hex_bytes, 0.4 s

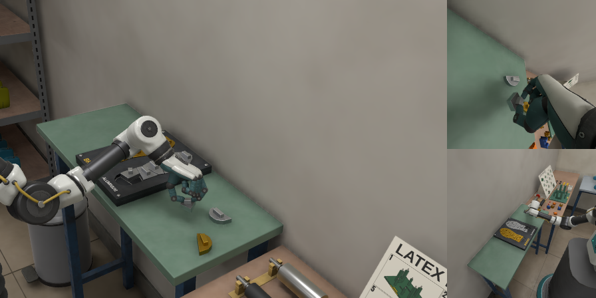R -42 771 1032, 8 94 -34, 100 -7 5, 6, tips 18 31 107, 18 61 108, 7 43 64, -10 41 57, -22 41 52. Base. Camera 829, 3 50 86, 100 -7 0

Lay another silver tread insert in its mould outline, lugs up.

9326F977462F85A2CDFFF80080080080080080080080D7F67F68147EB7FE8077F1800800800
